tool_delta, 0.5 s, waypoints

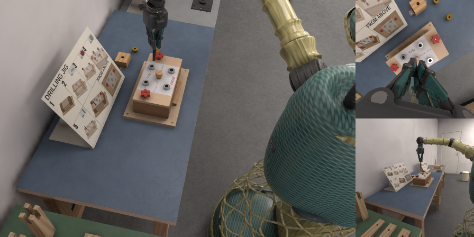R -31 818 1007, -1 100 1, 89 0 46, 8. Base. Camera 1115, 6 79 61, 100 -7 0

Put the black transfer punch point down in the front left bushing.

R414519557500499500492 B500500500
